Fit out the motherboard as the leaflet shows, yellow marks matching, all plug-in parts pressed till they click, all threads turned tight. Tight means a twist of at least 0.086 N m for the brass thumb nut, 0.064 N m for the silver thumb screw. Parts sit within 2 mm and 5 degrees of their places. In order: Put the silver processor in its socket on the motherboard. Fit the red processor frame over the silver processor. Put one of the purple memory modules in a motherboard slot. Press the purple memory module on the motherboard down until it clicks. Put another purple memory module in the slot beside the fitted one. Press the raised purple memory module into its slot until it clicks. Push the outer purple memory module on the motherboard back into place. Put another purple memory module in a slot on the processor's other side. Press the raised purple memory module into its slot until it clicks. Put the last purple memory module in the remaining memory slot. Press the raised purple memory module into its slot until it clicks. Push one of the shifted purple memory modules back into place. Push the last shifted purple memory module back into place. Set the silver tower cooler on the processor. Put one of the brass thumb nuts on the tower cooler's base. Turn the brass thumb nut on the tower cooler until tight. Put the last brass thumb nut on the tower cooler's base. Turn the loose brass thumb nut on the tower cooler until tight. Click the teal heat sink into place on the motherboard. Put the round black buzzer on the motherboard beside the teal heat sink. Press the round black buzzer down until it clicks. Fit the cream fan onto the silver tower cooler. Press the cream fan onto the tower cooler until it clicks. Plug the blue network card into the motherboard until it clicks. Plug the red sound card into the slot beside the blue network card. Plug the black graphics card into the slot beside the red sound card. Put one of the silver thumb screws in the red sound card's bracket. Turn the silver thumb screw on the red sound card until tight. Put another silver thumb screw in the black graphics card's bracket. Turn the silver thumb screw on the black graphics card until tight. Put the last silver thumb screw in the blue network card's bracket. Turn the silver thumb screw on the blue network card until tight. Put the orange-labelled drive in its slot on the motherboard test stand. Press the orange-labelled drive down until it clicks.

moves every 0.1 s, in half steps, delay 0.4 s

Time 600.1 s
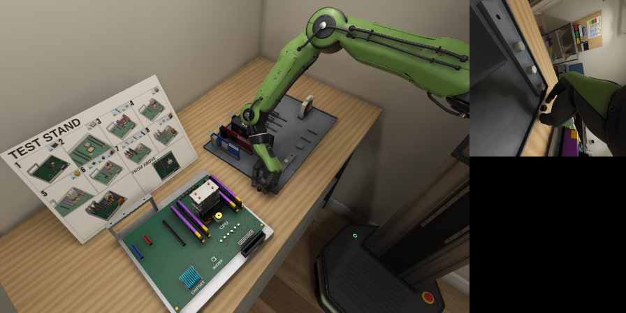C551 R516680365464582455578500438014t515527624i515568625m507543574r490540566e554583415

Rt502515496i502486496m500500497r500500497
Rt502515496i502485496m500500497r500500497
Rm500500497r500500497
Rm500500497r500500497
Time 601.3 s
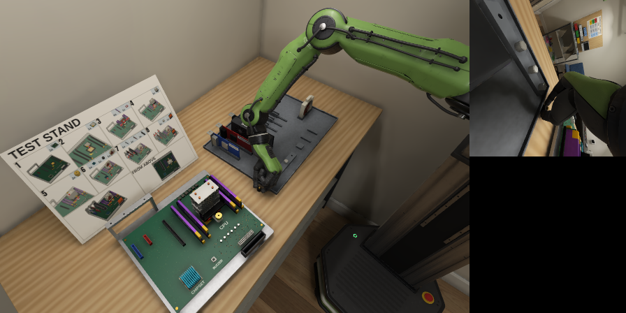C551 R516681366464582455578500438004t515533623i516561624m507544566r490541558e554584415

hold
R500504502500502502500
Ri500499500
hold
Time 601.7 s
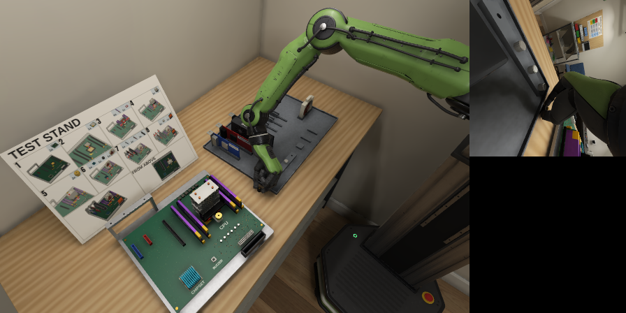C551 R516681365464582455578500438003t514533624i516560624m507544567r490541560e554584415

Rm499500501
Rt501500500i500500501r500500501
Rm500500502
Rm500500502r500500502
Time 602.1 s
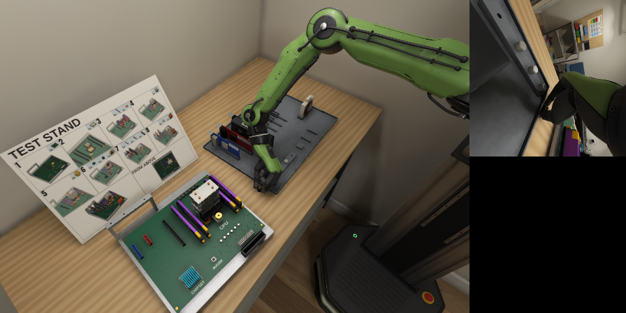C551 R516681365463582455578501437003t514533624i516560624m507544567r490541560e554584415

R498504500t500501500m500500502
Rm500500502
Rr500499501
hold
Rm500500501
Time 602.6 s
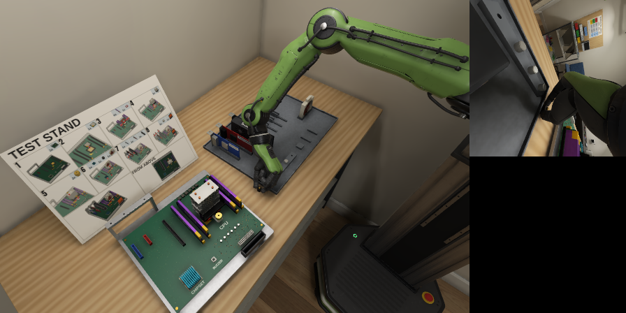C551 R517681365464582455578500437004t515533624i516559625m506544569r490541561e554584415

Rt500504499i500498499r500500501
Rt501509498i501494498m500500499r500500499
Rt501513496i502489496m500500497r500500497
hold
Rt501510497m500500497r500500497
Rm500500497r500501497
Rm500500497
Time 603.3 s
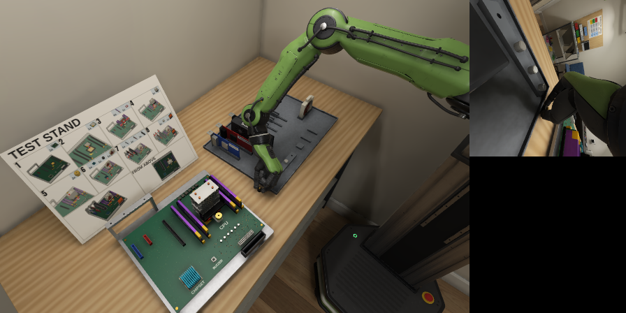C551 R517681365464582455578500437002t515535624i516559625m507544571r490540563e554584415

Rm500500497r500501498
hold
Rm500501498r500501498
R498502502500500500500
R498500502
R498498502500500498500
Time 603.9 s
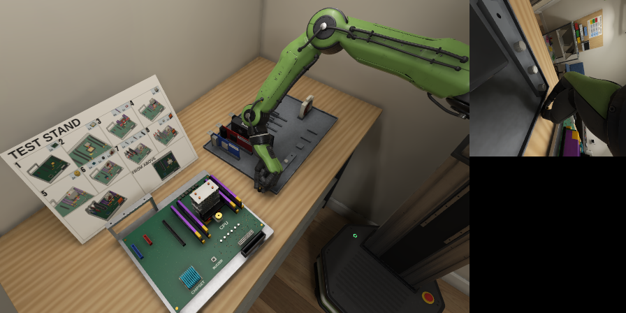C551 R517681365464582455578500437001t514535624i516559624m507544565r490542557e554584415

R498494502498498498500
R498488500496496496500
R498484500496496496500
hold
hold
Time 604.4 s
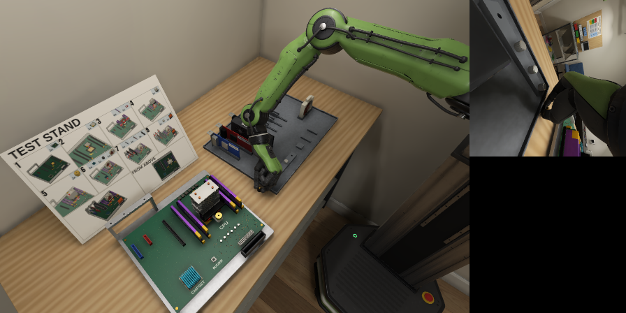C551 R516681365464582455578500438002t514535624i516559624m507545564r490542556e554584415

hold
hold
hold
R502500500
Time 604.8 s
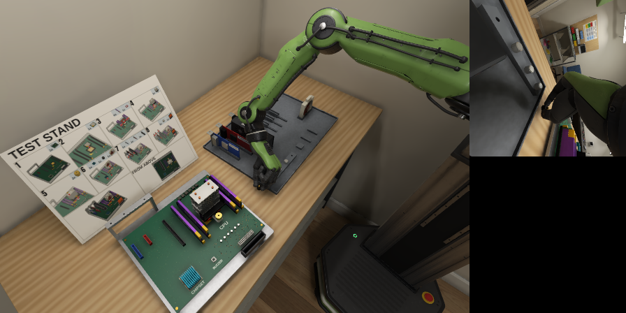C551 R516679366467582452579497439002t514535624i516559624m507545564r490542556e554583415

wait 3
R500494500
R500482500e500482500
R500466500e500466500
R502452500e500456500
R502442500e498452498
R502442500e498452498
